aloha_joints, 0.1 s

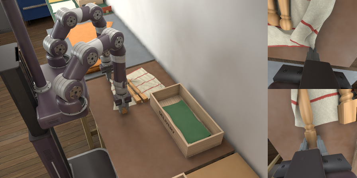R joints -26 48 29 106 -19 -5 -44, 331 -50 836, 0 4 -100, 100 -2 0, 31. L joints 18 39 46 95 -1 -1 -107, 341 282 831, 0 0 -100, -100 0 0, 3. Torso joints 803. Base. Camera 67 -1070 1923, 24 71 -66, 93 -37 -6
[0.318, 0.689, 0.807, 1.654, -0.014, -0.011, -1.874, 0.03, -0.450, 0.845, 0.512, 1.850, -0.337, -0.092, -0.760, 0.33, 0.803, 0.000, 0.000, 0.000]

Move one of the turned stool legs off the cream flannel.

[0.319, 0.699, 0.805, 1.646, -0.016, -0.009, -1.872, 0.19, -0.467, 0.877, 0.458, 1.864, -0.377, -0.087, -0.704, 0.23, 0.803, 0.000, 0.000, 0.000]
